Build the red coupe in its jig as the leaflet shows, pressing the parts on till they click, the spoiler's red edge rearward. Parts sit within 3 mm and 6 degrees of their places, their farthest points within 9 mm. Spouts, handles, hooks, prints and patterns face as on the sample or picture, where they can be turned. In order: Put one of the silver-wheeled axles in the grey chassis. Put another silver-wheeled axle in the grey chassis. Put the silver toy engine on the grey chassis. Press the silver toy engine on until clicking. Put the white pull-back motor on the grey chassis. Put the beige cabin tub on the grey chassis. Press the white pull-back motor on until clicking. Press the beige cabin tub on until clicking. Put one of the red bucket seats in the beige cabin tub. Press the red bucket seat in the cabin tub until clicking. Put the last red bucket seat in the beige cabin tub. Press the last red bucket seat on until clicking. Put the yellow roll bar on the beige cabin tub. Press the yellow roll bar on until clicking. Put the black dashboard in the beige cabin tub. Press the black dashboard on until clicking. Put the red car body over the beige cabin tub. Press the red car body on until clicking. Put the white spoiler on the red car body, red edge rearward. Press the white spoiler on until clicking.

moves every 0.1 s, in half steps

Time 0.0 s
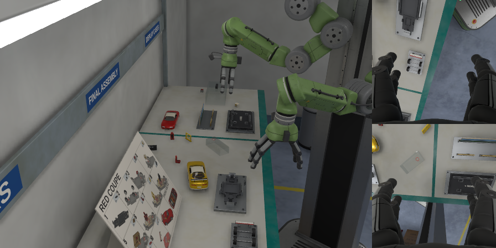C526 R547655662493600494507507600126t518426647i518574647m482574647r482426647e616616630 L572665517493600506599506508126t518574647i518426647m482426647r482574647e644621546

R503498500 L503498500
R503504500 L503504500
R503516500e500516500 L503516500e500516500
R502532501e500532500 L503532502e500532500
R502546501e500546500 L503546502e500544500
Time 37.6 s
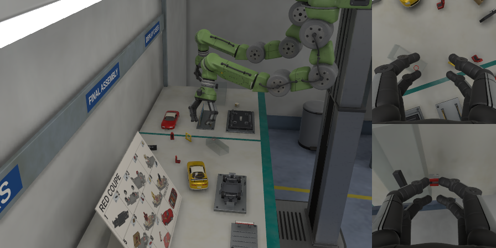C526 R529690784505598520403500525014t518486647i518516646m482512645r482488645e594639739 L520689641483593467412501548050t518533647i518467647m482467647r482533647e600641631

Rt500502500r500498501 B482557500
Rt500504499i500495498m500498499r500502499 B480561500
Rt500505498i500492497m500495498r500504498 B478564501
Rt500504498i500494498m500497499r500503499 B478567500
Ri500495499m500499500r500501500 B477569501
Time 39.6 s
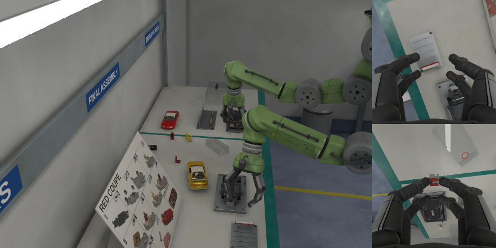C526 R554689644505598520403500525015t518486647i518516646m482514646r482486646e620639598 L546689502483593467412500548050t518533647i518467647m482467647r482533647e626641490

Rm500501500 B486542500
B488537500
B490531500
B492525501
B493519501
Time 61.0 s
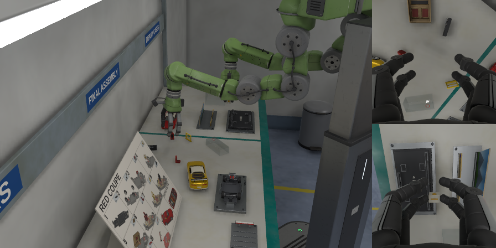C526 R556689703497597477401501515018t518483646i518517647m482518647r482482647e626633681 L485692629489599497468499595072t518544647i518456647m482456647r482544647e565638606

Rr500503499 L424506420501498491500
Rm500497499 L424518424501498491500
L428536439502498494500
Rm500496499 L435556457502498497500
L450564477
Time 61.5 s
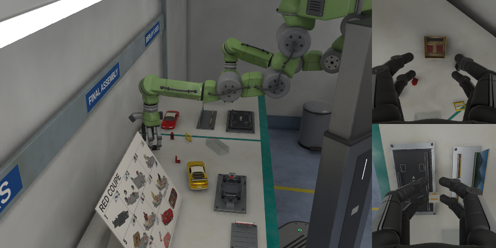C526 R556689703497597477401501515018t518483646i518517647m482518647r482483647e626633681 L464701611498600499466500594072t518544647i518456647m482456647r482544647e544633602

L467556491
L484536501
L496516502
L503502502
Rr500503498
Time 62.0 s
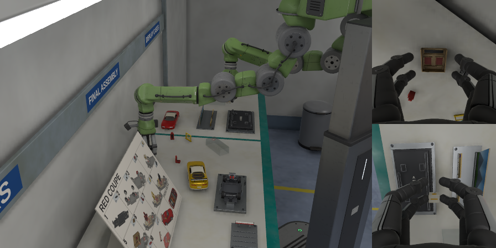C526 R556689703497597477401501515018t518483646i518517647m482518647r482482647e626633681 L461708611497600499466500594072t518544647i518456647m482456647r482544647e539634602

hold
hold
hold
L505498503
R504498501
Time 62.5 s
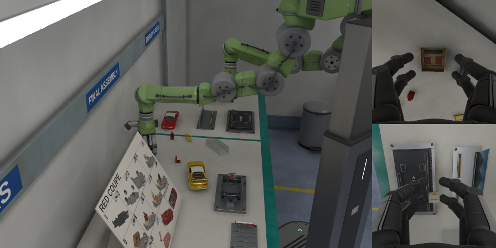C526 R556689703497597477401501515018t518483646i518517647m482518647r482482646e626633682 L461708611497600499466500594072t518544647i518456647m482456647r482544647e539634602

Rr500504500 L504496501
hold
Rm500496499
hold
L503498500
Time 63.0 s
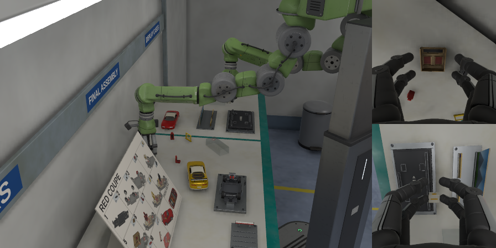C526 R556689704497597477401501515018t518483646i518517647m482517647r482482647e626633682 L461708611497600499466500594072t518544647i518456647m482456647r482544647e539634602

L506510499
L507522497498500499500
L508530496
L506530499
L506520499
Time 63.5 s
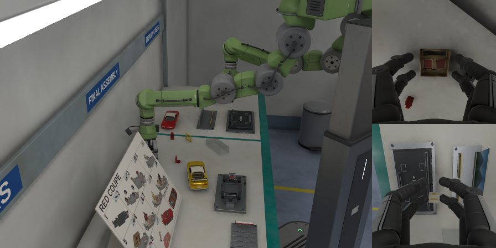C526 R556689704497597477401501515018t518483646i518517647m482517647r482482647e626633682 L462714611498600498466501594072t518544647i518456647m482456647r482544647e539636602

L503506500
hold
Rm500495499
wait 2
Rr500504498 Lt500495500i500505500m500504500r500496500
Lm500505500r500495500
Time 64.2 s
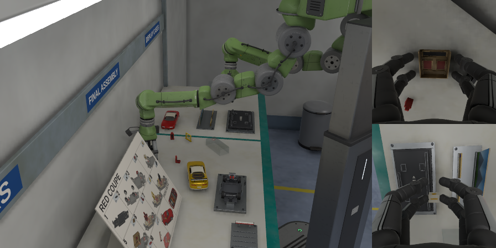C526 R556689704497597477401501515018t518483646i518517647m482517647r482482647e626633682 L462715611497600498466501594068t518542647i518458647m482458647r482542647e539636602

Lt500495500i500505500
Rm500496499r500505499 Lt500495500i500505500m500505500r500495500
Lt500495500i500505500m500505500r500495500
Lt500497500
Lt500484497i500523495m500523495r500477495
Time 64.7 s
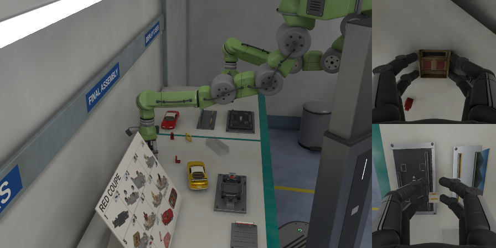C526 R556689704497597477401501515018t518483646i518517647m482517647r482483647e626633682 L462715611497600498466501594055t518535647i518464647m482465647r482535647e539636602

Lt500498500i500502500m500502500r500498500
Lt500493499i500509499m500509499r500491499
Lt500490498i500514497m500514497r500485497
Lt500492498i500511498m500511498r500489498
Lt500495499i500508499m500507499r500493499
Rm500495498r500505498 L506488499t500497499i500505499m500505499r500495499
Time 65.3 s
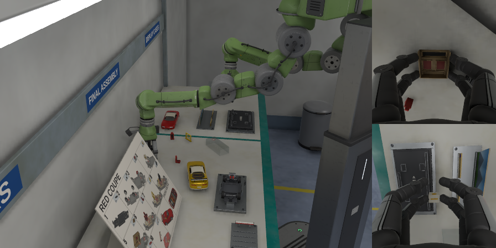C526 R556689704497597477401501515018t518483646i518517647m482517647r482483647e626633682 L462715611497600498466501594052t518534646i518466646m482466647r482534647e539636602

L514470498i500504499m500503499r500496499
L527448500502496501500t500498500i500503500m500503500r500497500
L546430508500488500500i500502500m500502500r500498500
L560426523500474500500
Re497500500 L569440544501456498500t500498500e554498514
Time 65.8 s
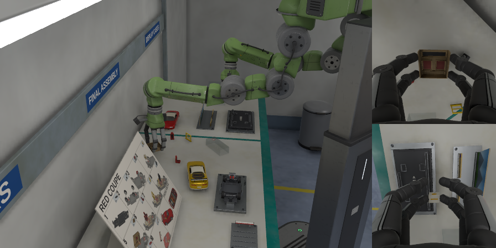C526 R556689703497597477401501515018t518483646i518517647m482517647r482483646e626633682 L471701613496600499454500589054t518534647i518465647m482465647r482535647e549637602

L573462559501442498500
L572478565502436497500t500499500i500502500m500502500
L573486566502434497500r500499500
L570486567502434497500i500501500m500501500
L572486565501434498500
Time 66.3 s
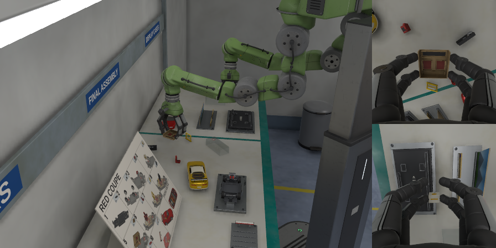C526 R556689704497597477401501515018t518483646i518517647m482517647r482483646e626633682 L489695630498600499414499551054t518534647i518465647m482465647r482535647e562640606

L572484565503434500500
L573486566503434500500i500502499
L570486567502436497500m500502499r500498499
L567486564502438497500
L560488557501444498500t500498499i500503500m500503499r500497499
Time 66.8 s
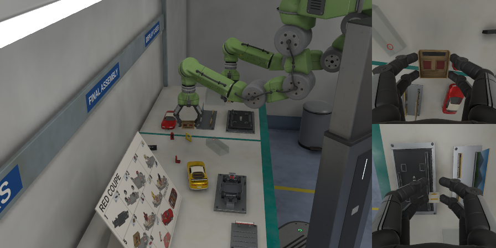C526 R556689704497597477401501515018t518483646i518517647m482517647r482483646e626633682 L506692647499600500400499496054t518534647i518465646m482465646r482535646e572644609

L551490546501456498500t500496499i500505499m500505499r500495499
Rr500504499 L535492530501470498500t500495499i500508499m500507499r500493499
L520494517501482498500t500494499i500510499m500509499r500491499
Li500508499m500508499r500492499
Lt500496499i500506499m500506499r500494499
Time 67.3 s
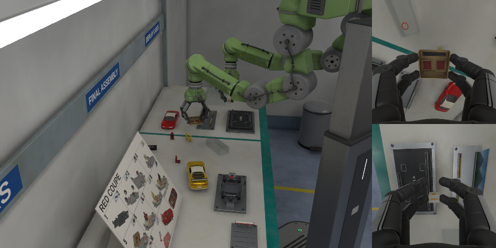C526 R556689704497597477401501515018t518483646i518517647m482517647r482483647e626633682 L512691652500600500403500477052t518534646i518466646m482466646r482534646e575645610

Rm500496498 Lt500497500i500504500m500504500r500496500
Lt500498500i500503500m500503500r500497500
L503498500i500502500m500502500r500498500 B500500501
B500500506
B500500513
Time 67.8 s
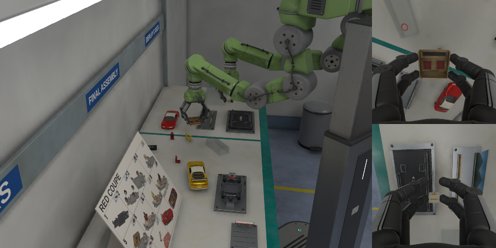C526 R555689703497597477401501514018t518483646i518517647m482517646r482483647e625633681 L512691651500600500403500476053t518534647i518465646m482465646r482535647e575645610

B500500522
Rr500505499 Li500503500m500503500r500497500 B500500531
B500499539
Rm500496499 B501499546
Rr500505498 B501499553
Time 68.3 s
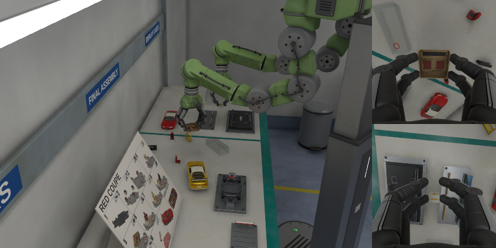C526 R544688690500597476400501501018t518483646i518517647m482517646r482483647e617633678 L507691633500600500407500464054t518534647i518465647m482465647r482535647e575645602

B501500560
Lt500498500i500502500m500502500r500498500 B500500566
Rm500495499 Lt500499500 B500500571
B500499576
Lm500501500r500499500 B501499580
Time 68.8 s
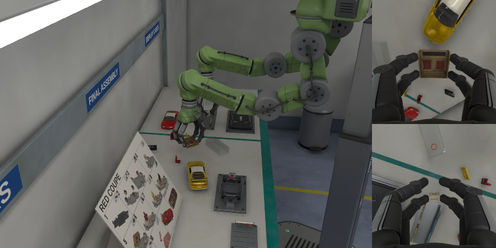C526 R527689662506597477403501476018t518483646i518517647m482518647r482483646e602633669 L506691598500600500419500442054t518534647i518465647m482465647r482535647e579645585

Rm500495499 Li500502500 B501499584
B501499586
B501499588
Rr500504499 Lm500502499 B501499588
Rm500494499 B501500589
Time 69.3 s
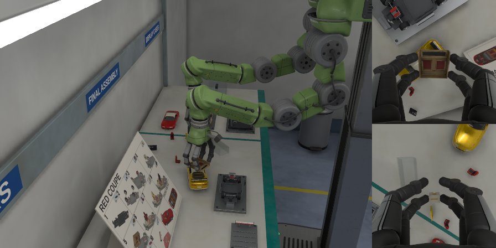C526 R516689623513597480415501448018t518483646i518517647m482518647r482483646e585633653 L516691555500600500440500420054t518534647i518465647m482465647r482535647e590645565

B501500588
Lm500502500r500498499 B501499586
Rm500495498 Lt500498499i500503499m500503500r500497499 B500499583
Li500504499 B500499580
Lt500497499i500505499m500504499r500496499 B501500576
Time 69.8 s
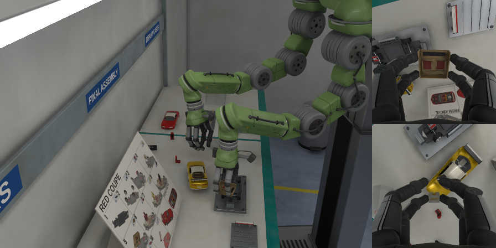C526 R518689583518597485434501425018t518483646i518517647m482517647r482483647e575633632 L538691519500600500467500406053t518534646i518465646m482465646r482534646e605645550

Lt500495499i500507499m500507499r500494499 B501499572
Rm500495498 Lt500493499i500510498m500510498r500490498 B501499567
Lm500509499r500491499 B500499561
Lt500495499i500508499m500507499r500492499 B500500553
Lt500496500i500505500m500505500r500495500 B500500546
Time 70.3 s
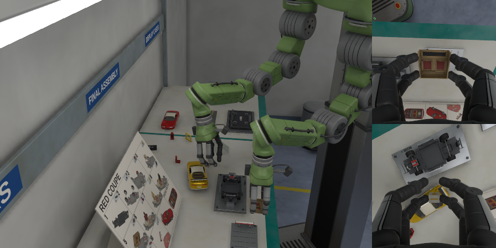C526 R526689558521597489451501413018t518483646i518517647m482517647r482483647e572633615 L558691498500600500486500401052t518534646i518466646m482466646r482534646e620645542

Lt500497500i500504500m500504500r500496500 B501500539
Lt500498500i500503500m500503500r500497500 B501500531
Lm500502500r500498500 B500500523
Lt500499500i500502500 B500500514
Lm500501500r500499500 B500500506
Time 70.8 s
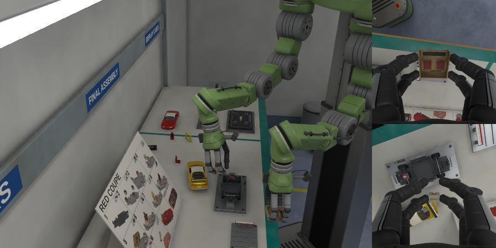C526 R532689545522597491460501408018t518483646i518517647m482517647r482483647e572633607 L570691490500600500497500400053t518534647i518465647m482465647r482535647e627645539

R502498504
hold
Rr500504498 Li500503499m500503499r500498499
Lt500498499r500497499
Li500504499
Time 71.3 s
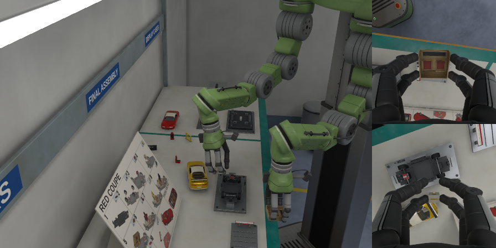C526 R532689545522597491460501408018t518483646i518517647m482517646r482482646e572633607 L570691490500600500497500400054t518535646i518465646m482465646r482535646e627645539

Lt500496499i500505499m500504499r500495499
Rm500496498 Lt500493499i500509499m500509499r500491499
Rr500505499 Lt500491499i500512498m500512498r500487498
Lr500488498
Rm500496499 Lt500494499i500509499m500508499r500492499
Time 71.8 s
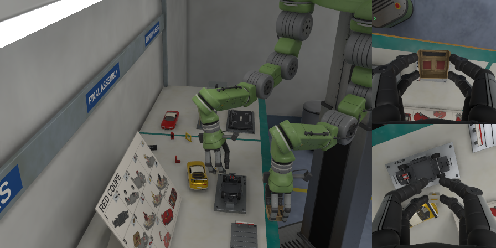C526 R532689545522597491460501408018t518483646i518517647m482517646r482482646e572633607 L570691490500600500497500400052t518533646i518466646m482466646r482533646e627645539

Lt500495499i500508499m500507499r500493499
R512504496500494500500 Lt500497499i500506499m500505499r500495499
R530514485498484499500 Lt500498500i500504500m500504500r500497500
R551528472500474497500r500505499 Li500503500m500503500r500498500
R565544463498466496500 Lt500498500m500502500r500498500
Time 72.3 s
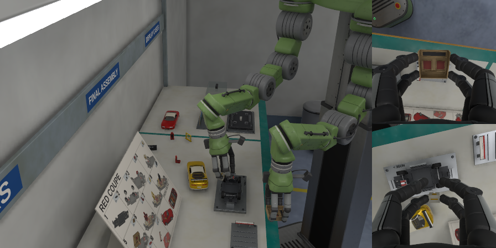C526 R539693541524597494472501404018t518483646i518517647m482518646r482483647e573634605 L570691490500600500497500400053t518534647i518465647m482465647r482535647e627645539

R560552467498468496500
R539552479498478499500m500495499 Li500502500
R519536491 Lt500498500m500502500r500498500
hold
R503500502498500499500
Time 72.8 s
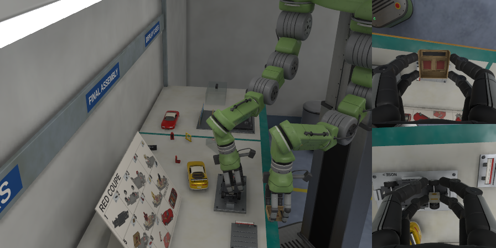C526 R546702536526597497485501401018t518483646i518517647m482518647r482483647e576637601 L570691489500600500497500400054t518534647i518465647m482465647r482535647e627645539

R502498504
Lt500499500m500502500
R500500503 Lr500499500
R499506504499498502500 Li500502500m500501500
R499512504
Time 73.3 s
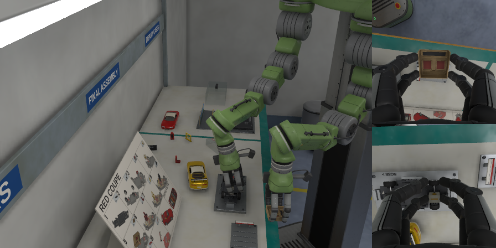C526 R546703537526597497486500401018t518483646i518517647m482518647r482483647e576637601 L570691489500600500497500400054t518535647i518465647m482465647r482535647e627645539

R499516504500498500500 Li500501500
R500512503
Rr500504498
R502500501
hold
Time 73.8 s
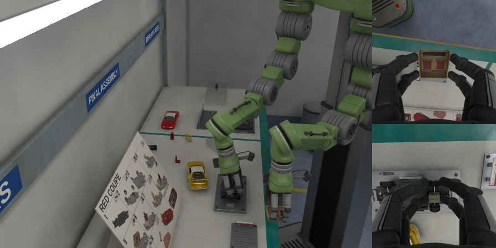C526 R546706537526596497487501401018t518483646i518517647m482517647r482483646e576638601 L570691489500600500497500400054t518535647i518465647m482465647r482535647e627645539

hold
R500498503
Rm500495499
hold
hold
Rt500495500i500506500m500500499r500499499
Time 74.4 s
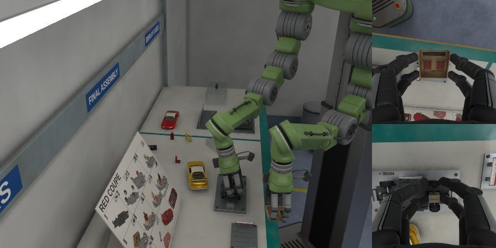C526 R546706537526596497487500401018t518483646i518517647m482517647r482483646e576638601 L570691490500600500497500400054t518535647i518465647m482465647r482535647e627645539

Rm500501498r500498499
Rm500502498r500497499
Rt500498500i500502500m500502499
Rm500503501r500497501
Rm500503501
hold
